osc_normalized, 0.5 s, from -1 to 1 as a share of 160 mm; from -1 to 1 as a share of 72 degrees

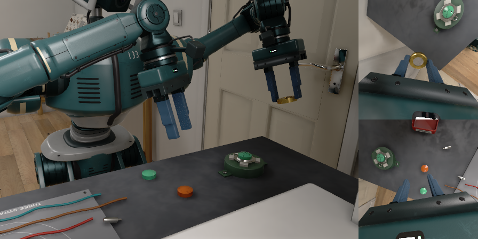R 422 19 123, 28 17 -95, 54 -84 1, 47. L 417 320 152, 32 8 -94, -89 -30 -33, 45. Base. Camera 910 -293 336, -80 51 -32, 53 85 3

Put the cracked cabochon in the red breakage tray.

[0.012, 0.669, -0.153, 0.014, -0.015, 0.133, 0.15, 0.000, 0.000, 0.000, 0.000, 0.000, 0.000, 0.30, 0.000, 0.000, 0.000]
